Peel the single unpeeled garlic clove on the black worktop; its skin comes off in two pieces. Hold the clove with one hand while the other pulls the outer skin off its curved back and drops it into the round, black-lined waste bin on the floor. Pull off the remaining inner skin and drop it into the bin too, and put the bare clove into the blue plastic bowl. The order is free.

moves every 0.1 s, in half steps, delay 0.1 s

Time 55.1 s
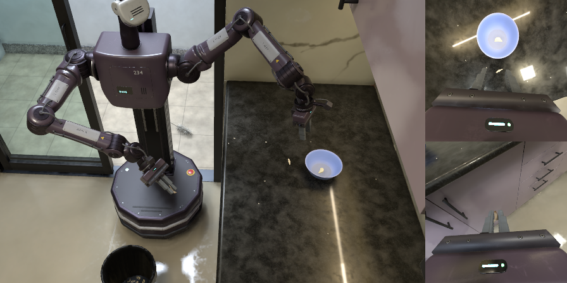C548 R460839485568557454439510421009e342768517 L589787516518598489449500414041e532709586

R411588488517530518500e483526511
R415590488515528515500e491528509
R421590489513524515500
R425594489513522515500
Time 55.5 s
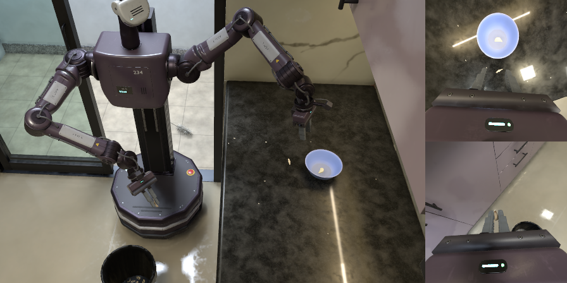C548 R441859482549571449422510438009e338773519 L589787516518598489449500414041e532708586

R428596492513520513500
R432600494511518511500
R436600492507516509500
R440602495507514509500
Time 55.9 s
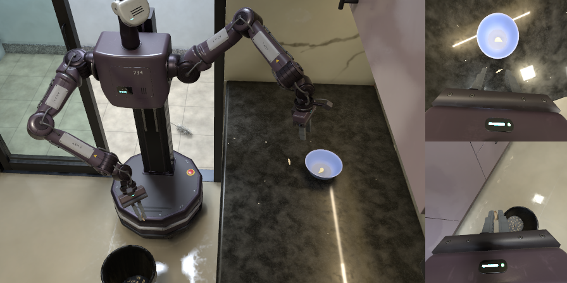C548 R426881480535579450413507451009e337781522 L589787516518598489449500414041e532709586

R442602495507514509500
R444602495505512507500
R448602495505510507500
R448604495505510507500e537550517
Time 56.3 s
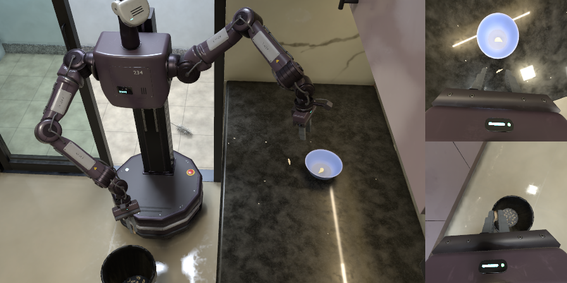C548 R414904478525584451409504460009e340792525 L589787516518598489449500414041e532709586

R448602493506510505500
R450596494506510505500
R456586496503510506500
R466564499502508504500
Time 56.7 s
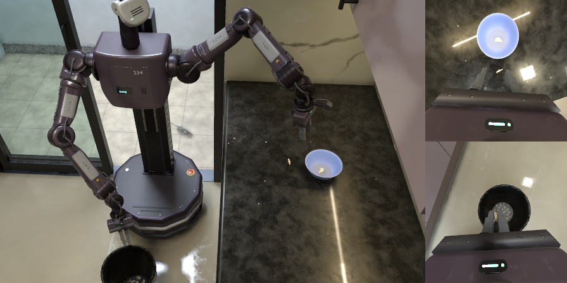C548 R403927477518587454406502467009e348804530 L589787516518598489449500414041e532709586

R478540500502504502500
R488518499
hold
hold
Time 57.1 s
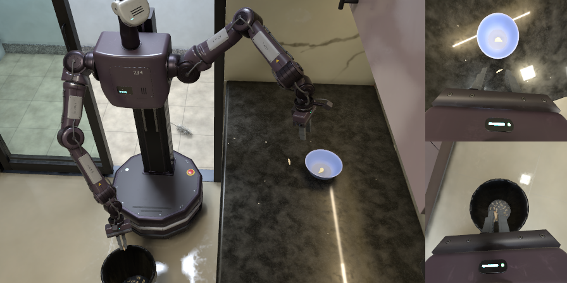C548 R399935476515588454405501469009e355811535 L589787516518598489449500414041e532709586

hold
hold
R498498502500502500500
R498498502500502500524
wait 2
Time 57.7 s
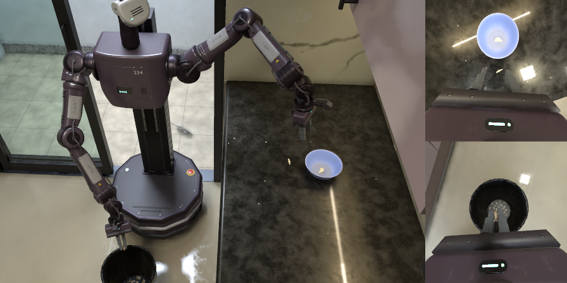C548 R399935476515588454405500470009e355811535 L589787516518598489449500414041e532709586

hold
hold
hold
hold
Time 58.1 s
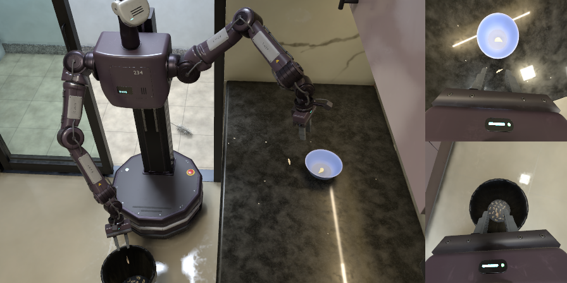C548 R399935476515588454405500470033e355811535 L589787516518598489449500414041e532709586

hold
hold
hold
R498486504
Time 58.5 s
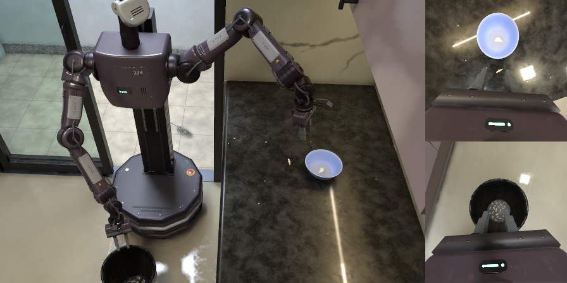C548 R399935476515588454405500470033e355811535 L589787516518598489449500414041e532709586

R497462512
R492436521
R492416527
R489410529
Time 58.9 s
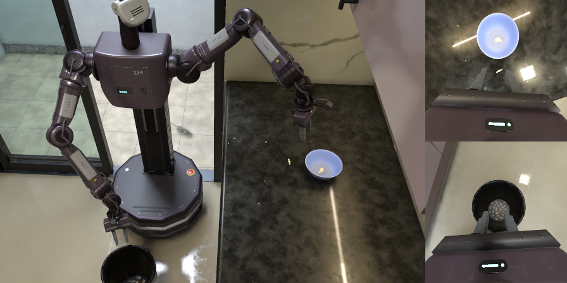C548 R398925480515588454404500470033e346805532 L589787516518598489449500414041e532709586

R491412529e443442485
R494428526
R494450518
R495472510
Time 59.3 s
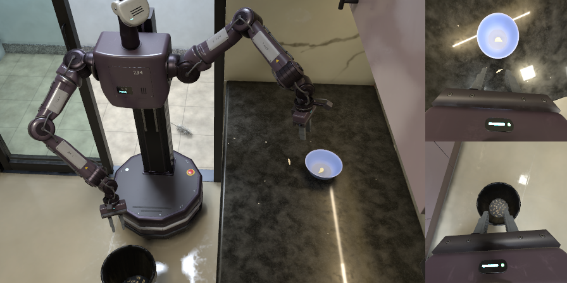C548 R396907485515587454405500470033e332792529 L589787517518598489449500414041e532709586

R498488504
hold
hold
hold
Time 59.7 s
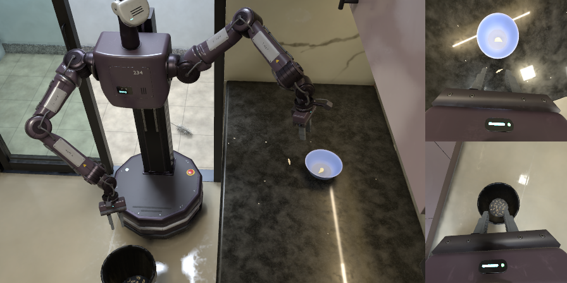C548 R396905486515588454405500470033e330790529 L589787516518598489449500414041e532709586

hold
hold
R500500502
hold
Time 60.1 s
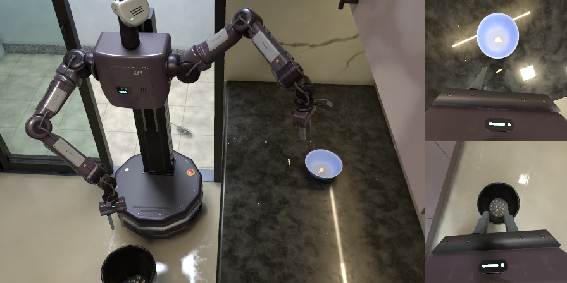C548 R396905486515588454405500470033e330790529 L589787516518598489449500414041e532709586

hold
